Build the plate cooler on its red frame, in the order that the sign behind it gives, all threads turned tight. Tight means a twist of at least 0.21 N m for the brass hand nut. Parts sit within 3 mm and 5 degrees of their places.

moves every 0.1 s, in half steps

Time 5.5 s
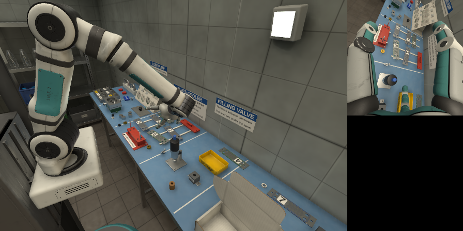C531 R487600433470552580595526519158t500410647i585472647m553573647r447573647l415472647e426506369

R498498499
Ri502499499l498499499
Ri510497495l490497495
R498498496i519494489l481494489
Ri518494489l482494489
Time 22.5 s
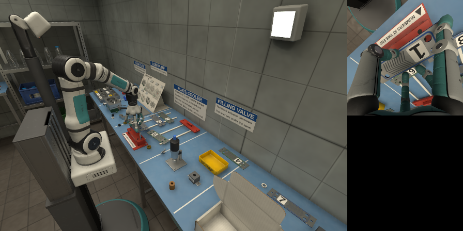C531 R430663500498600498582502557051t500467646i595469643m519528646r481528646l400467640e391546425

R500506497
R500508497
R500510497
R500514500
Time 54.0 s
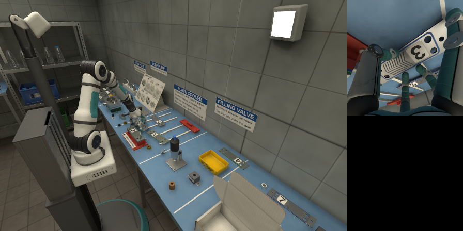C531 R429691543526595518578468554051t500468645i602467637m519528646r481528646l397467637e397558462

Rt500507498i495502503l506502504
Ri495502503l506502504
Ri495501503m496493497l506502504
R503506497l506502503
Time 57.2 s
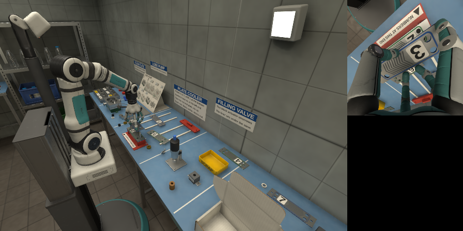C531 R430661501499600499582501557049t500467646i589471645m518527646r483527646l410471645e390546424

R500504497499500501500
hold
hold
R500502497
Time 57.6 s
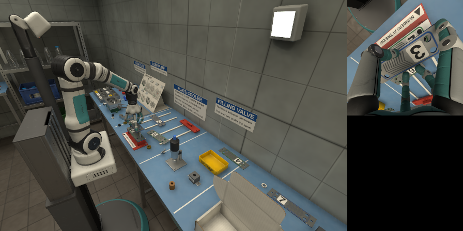C531 R430662501498600498582502557049t500467646i589471645m518527646r483527646l410471645e391546424

R500506497500502497500
hold
R498500496500500500500
hold
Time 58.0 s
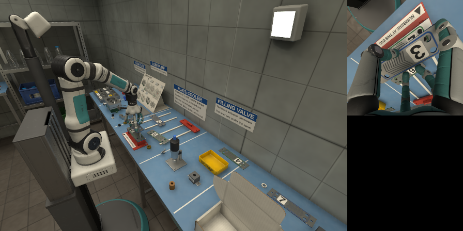C531 R430663501500600498583501556049t500467646i589471645m518527646r483527646l410471645e391546424

hold
R500500500
R500502500501500501500
R501506499
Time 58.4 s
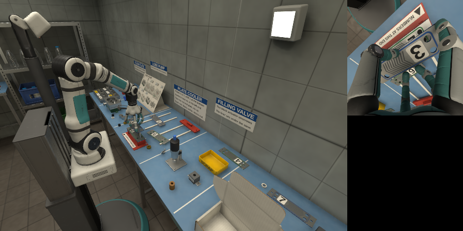C531 R430663501499600499582502557049t500467646i589471645m518527646r483527646l410471645e391546425

R500508497
R500510497
R500514497
R500524497
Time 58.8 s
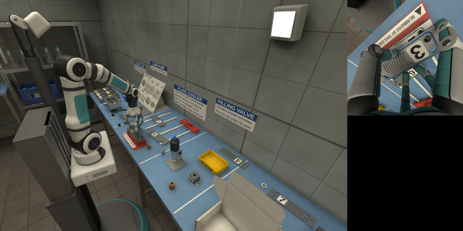C531 R430667500499600499582502557049t500467646i589471645m517527646r483527646l410471645e392546426

R501532499
R501536499
R500536497
R497544497
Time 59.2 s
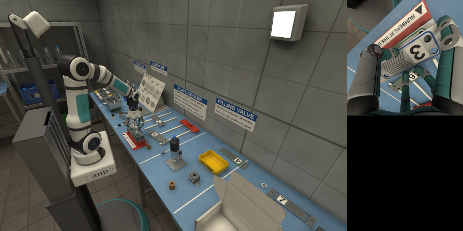C531 R430672501498600501582502557048t500466647i593468642m515526644r483526645l410471645e394547430

R497552497
R500530500
R501512499i499501501
R500504497t500504498i505499498m502498500r498499500l494498497
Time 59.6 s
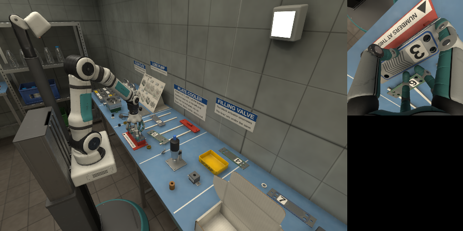C531 R430680501498600499582502557048t500467646i590470645m516527645r484527645l410471645e396548435

Rt500495500i513496493m507504501r494505501l487495492
Rt500490500i517495489m510509501r491509501l478493485
Rt500488501i513496491m509509501r491509501
Rt500490501i512496491
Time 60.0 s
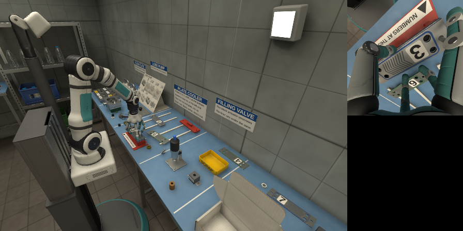C531 R430680501499600499582502557069t500457646i606466635m525534646r475535647l390464632e396548435

Rt500496500r498502500l496498496
Rt500499500i505498495
Rt500501500
Ri501500499l498500498
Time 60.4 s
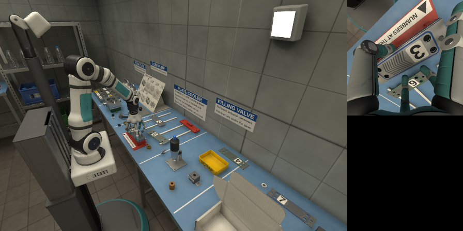C531 R430680501499600499582502557073t500455647i610464632m526536646r474536647l389464631e396548435

Ri504499496
Ri504499496
Rl497499497
R500494497
R500480497
R500462497
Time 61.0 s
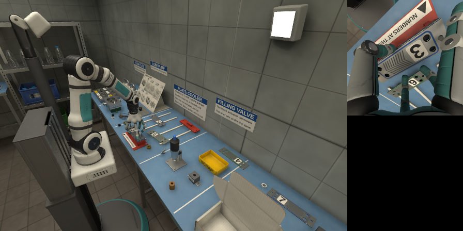C531 R430678501499600499582502557073t500455647i610464632m526536646r474536647l388464630e396548434

R500446497
R500436497
R500426500
R506422500t500498500m501502500r499502500
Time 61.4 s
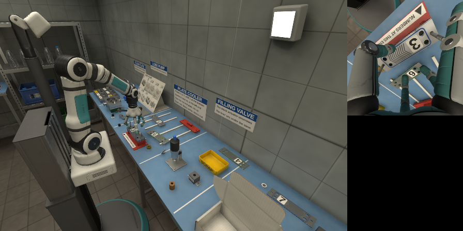C531 R430665501499600499582502557073t500455647i610464632m526536646r474536647l388464630e391546426

R536432505t500495500m503504500r497505500
R573450511t500492500m505507500r495507500
R603478516500500500500
R617500518501500499500
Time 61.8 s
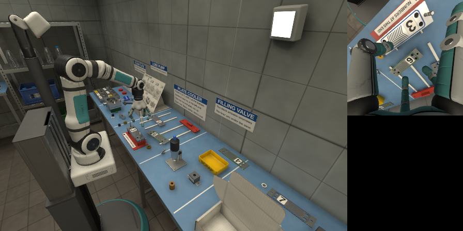C531 R440654502499600499582502557084t500449647i610464632m529540646r471541647l388464630e394547427

R620512518511500491500
R617514518521500479500
R613514514531500468500
R610514514536500462500
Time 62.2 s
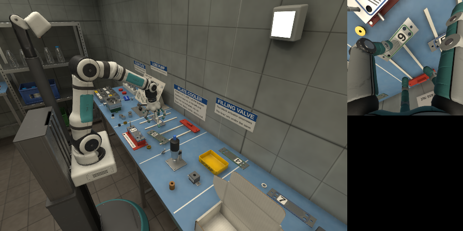C531 R469658508511599512581484556090t500447647i610464632m531543646r469543647l388464630e401548433

R607516515536500460500
R606516516531502458500
R597516514525502463500
R584512513519502469500
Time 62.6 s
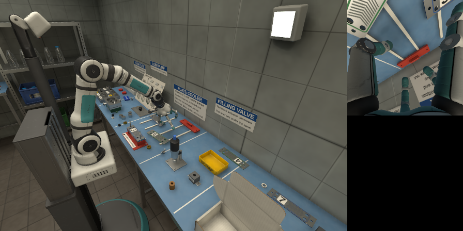C531 R492661512536587533573451548090t500447647i610464632m531543646r469543647l388464630e407550435

R561508509513502479500
R536504505508500488500
R516500500
R504500498503500497500
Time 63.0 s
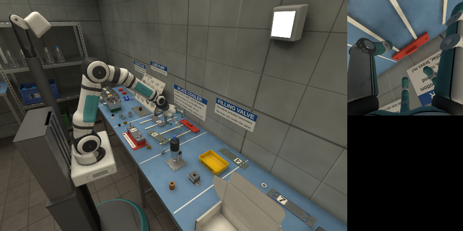C531 R502662514545581538568442545090t500447647i610464632m531543646r469543647l388464630e411551437

R500498497
hold
B500499500
B502494500
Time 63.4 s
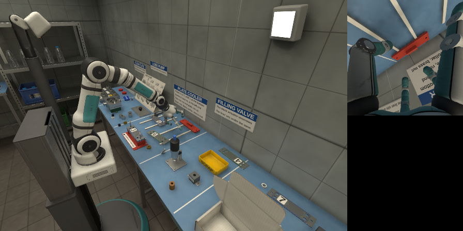C531 R502662514545581538567441545090t500447647i610464632m531543646r469543647l388464630e411551437

B505484500
B508472500
B511461500
B514452501
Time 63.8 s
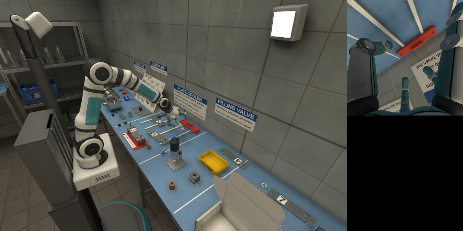C531 R510662505546581538567441545090t500447647i610464632m531543646r469543647l388464630e418551429

B516445501
B517440500
B518438500
B518437500
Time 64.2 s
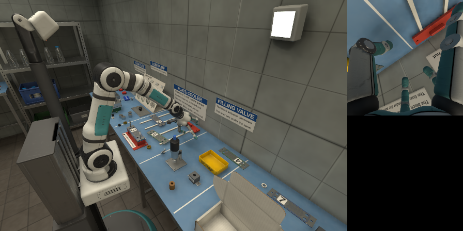C531 R525662489545581538567441545090t500447647i610464632m531543646r469543647l388464630e436551410

B517439501
B516443501
B515449500
B513457500
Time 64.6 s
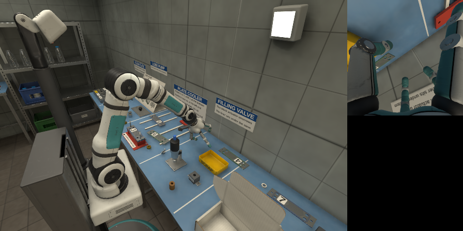C531 R545662467545581538567441545090t500447647i610464632m531543646r469543647l388464630e454551391

B510467500
B506478500
B503489500
hold
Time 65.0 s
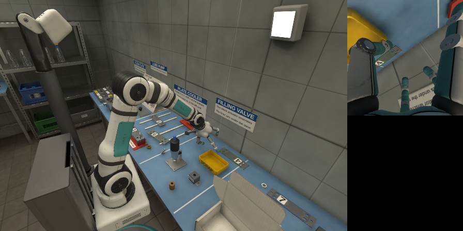C531 R553662459545581538567441545090t500447647i610464632m531543646r469543647l388464630e461551383

hold
hold
hold
hold
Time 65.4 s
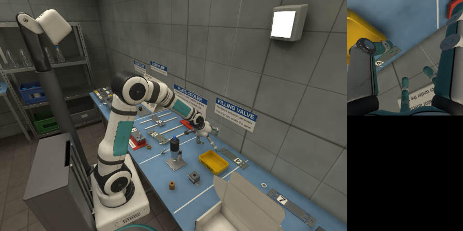C531 R552662460545581538567441545090t500447647i610464632m531543646r469543647l388464630e461551383

R518500492496500502500
R539504486492502506500
R565510481484502515500
R585514477476502521500
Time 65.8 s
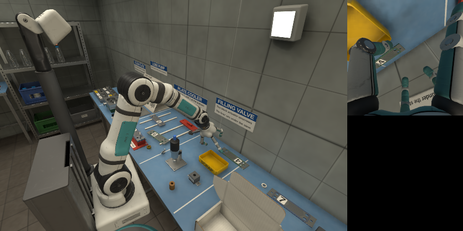C531 R560664457541585532571448548090t500447647i610464632m531543646r469543647l388464630e467554386

R592516475473502527500
R589516475473502530500
R582516477476502530500
R575518479478502528500
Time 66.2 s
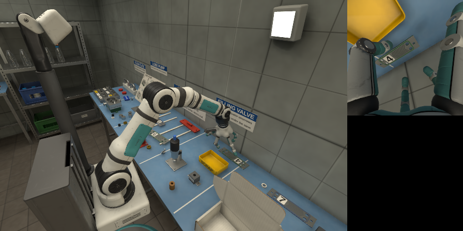C531 R579668452521597514580474555090t500447647i610464632m531543646r469543647l388464630e486567393

R570518479480500525500
R565524481486500522500
R560528484488500519500
R542526486491500513500
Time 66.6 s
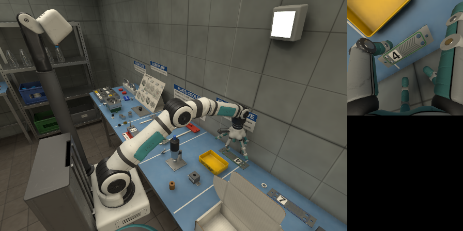C531 R593674448503600502582496557090t500447647i610464632m531543646r469543647l388464630e503587399

R521520492496502507500
R507508495
R500502497
hold
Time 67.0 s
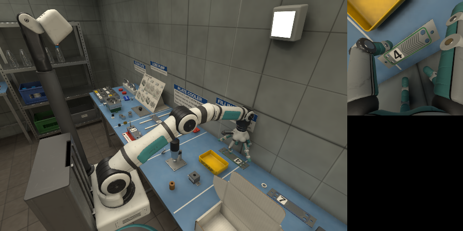C531 R596677447500600500583500556090t500447647i610464632m531543646r469543647l388464630e507594400

hold
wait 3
R499496499
hold
hold
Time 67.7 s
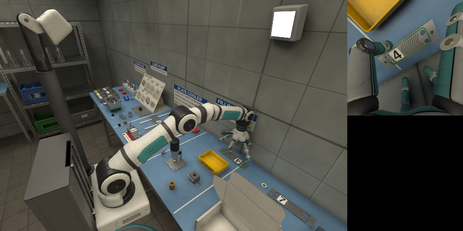C531 R596677447500600500583500556090t500447647i610464632m531543646r469543647l388464630e507594400

hold
R496518499
R493538499
R493548499
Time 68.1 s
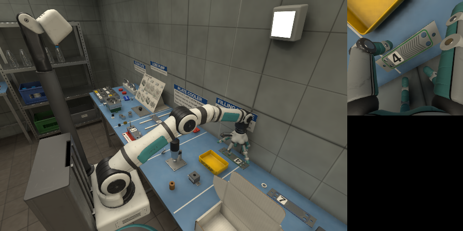C531 R595682448500600500583500556090t500447647i610464632m531543646r469543647l388464630e507594400

R493544499
R494544498
R497540497
R497530497
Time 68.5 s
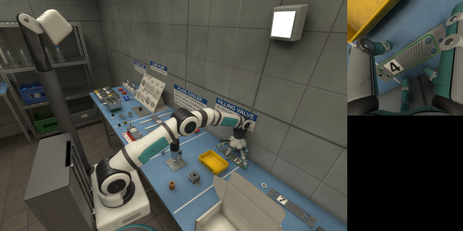C531 R594692448500600500583500556090t500447647i610464632m531543646r469543647l388464630e508597401

R496516496
R487504491
R482498487
R490494491
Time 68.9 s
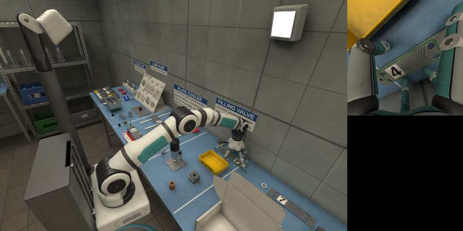C531 R592693446500600500583500556090t500447647i610464632m531543646r469543647l388464630e507595401

R500490497
R503484500
R500480497
R497484497
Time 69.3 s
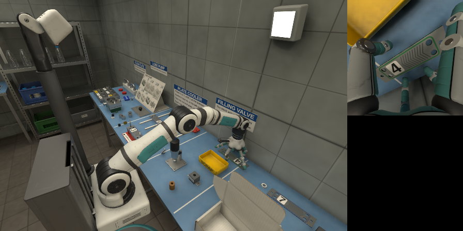C531 R592690446500600500583500556090t500447647i610464632m531543646r469543647l388464630e507594400

hold
hold
Rt500502500i503499497m499499500r501498500l499499499
R500498497t500505500m497496500r503496500
hold
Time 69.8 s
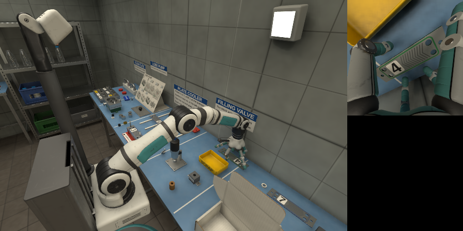C531 R592690446500600500583500556085t500450647i610464631m530541646r471541647l388463630e507594400

Rt500505500m497496500r503496500
Rt500504500m497496500r503496500
Ri502499498m499498500r501498500
Rt500506499i500500499m497496499r503495499l502501502
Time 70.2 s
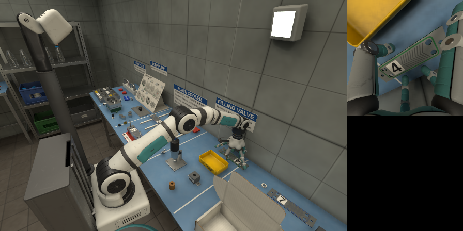C531 R592690446500600500583500556076t500455647i611464631m527538646r473537647l387463629e507594400

Rt500501500i502499498m499499500r501499500l500501500
Ri503499497
Rl499500499
hold
hold
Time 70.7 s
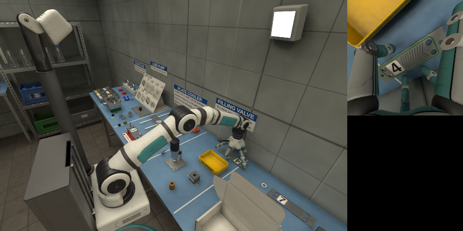C531 R592690446500600500583500556074t500456647i611464631m526537646r474536647l387464629e507594400

R509506505500502500500
R518516510
R515518508
R504512501
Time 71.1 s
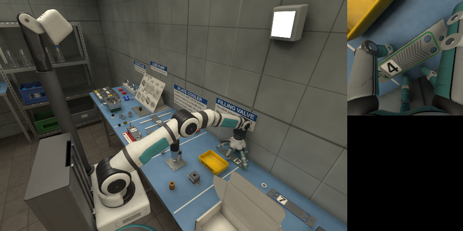C531 R595693448500600500583500555074t500456647i611464631m526537646r474536647l387464629e509599402

hold
R497502497
Rr499500500
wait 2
R498498496t500499500
R498496496t500502500m500499500r500499500
Rt500505500m498496500r503496500
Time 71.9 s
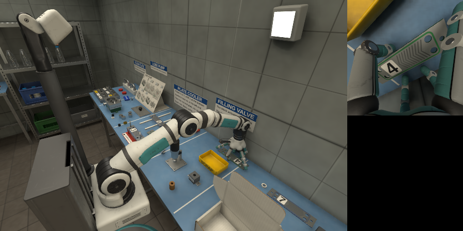C531 R595694448500600500583500555074t500455647i611464631m526537646r474536646l387464629e509599402

Rt500509500m496493500r505493500
Rt500510500m494491500r507491500
Rt500505500m493491500r506492500
Rt500498500m497497500r501499500
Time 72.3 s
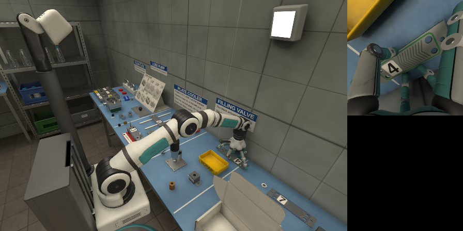C531 R595693448500600500583500555055t500464647i611464631m521529647r479529647l387464629e509599402

Rr499502500
Rt500505499i501500499m499498499r502498499l501500501
Rt500510497i499501501m498496498r504495498l505501504
Rt500509498i497501502m498497499l506502505
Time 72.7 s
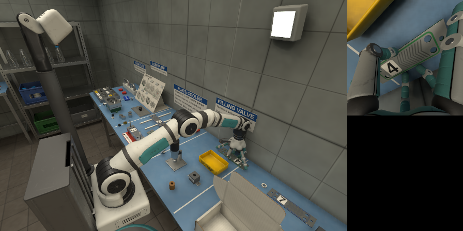C531 R595693448500600500583500555052t500466646i610464632m520528646r481528646l388464630e509599402

Rt500506498i497501503m498496498l506502505
Rt500506498i497501502m497496498r502495498l506502505
Rt500507498i498501502m497495498r503494498l506502505
Ri497501502m497494498l506502504
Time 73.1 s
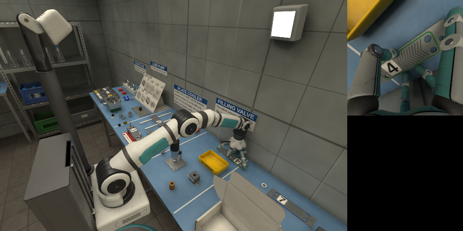C531 R595693448500600500583500555050t500467646i605466636m519528646r481528646l395466636e509599402

Rt500508497i494502504m497494498r504493498l506502504
Rl507502504
Ri494502504l507502504
Ri493502504l507502504
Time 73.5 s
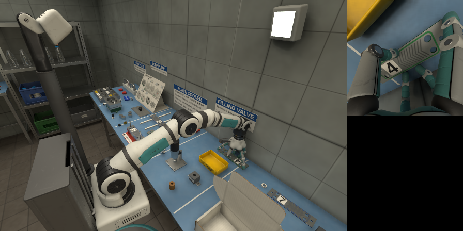C531 R595693448500600500583500555050t500467646i599468640m519528646r482527646l404469641e509599402

Rl506502503
Ri495501502r503493497l505502503
R499504499i496501502
R500506497500500500500i496501502
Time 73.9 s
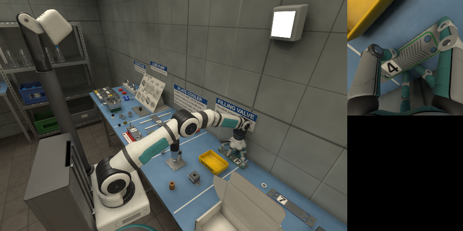C531 R595693448500600500583500555050t500467646i592470643m519527646r482527646l410471645e509599402

hold
hold
R497502497
R497498497
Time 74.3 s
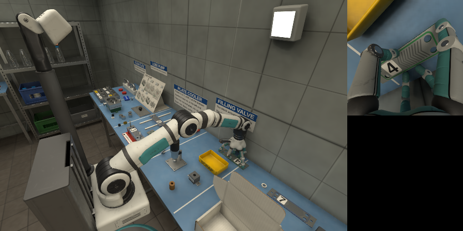C531 R595693448500600500583500555050t500467646i590471645m518528646r482528646l410471645e509600402

R499490499
R500478497
R500458497
R498444496
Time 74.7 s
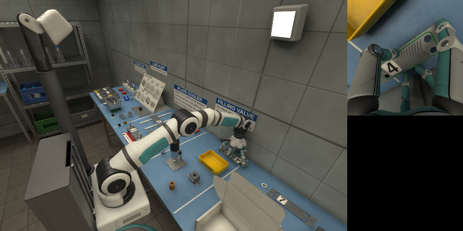C531 R595689448500600500583500555050t500467646i590471645m518527646r482527646l410471645e509598401

R499430499
R499426499
R499448499
hold
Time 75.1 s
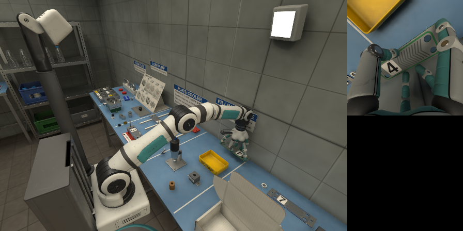C531 R595676448500600500583500555050t500467646i590471645m518527646r482527646l410471645e507593400

R500498497
hold
R497494497
R489480501503492497500
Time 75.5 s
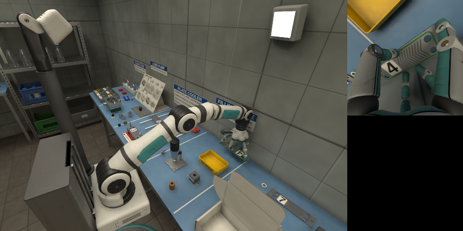C531 R595676448500600500583500555050t500467646i590471645m518527646r482527646l410471645e507593400

R478462507502482494500
R456450517505468488500
R434450527507454483500
R424456531509446478500
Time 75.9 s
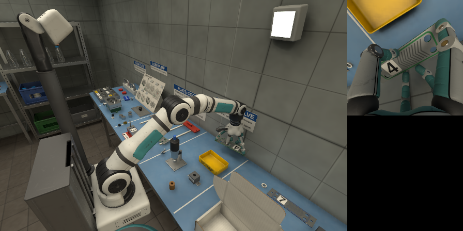C531 R586667452508600504568491573050t500467646i590471645m518527646r482527646l410471645e496578398

R424464531507442477500
R427472531506440476500
R429474528504440474500
R429476528503442473500
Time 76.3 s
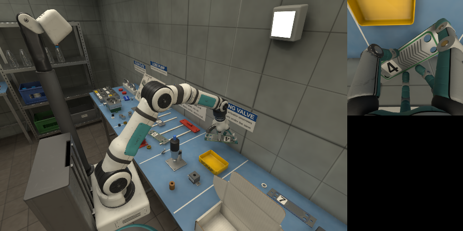C531 R571661460522596515528479594049t500467646i590471645m518527646r482527646l410471645e480563394

R429478528503442473500
R428480530502442470500
R427480528501444469500
R422480530501446469500
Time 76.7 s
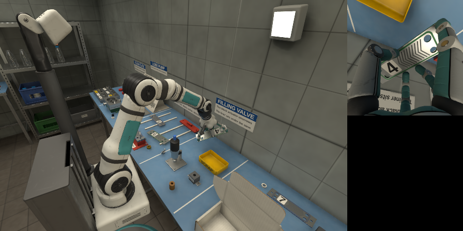C531 R556657467534590529481477595049t500467646i590471645m518527646r482527646l410471645e466555389

R421480532501448472500
R424482531501456474500
R431484530502464480500
R449488521503476487500
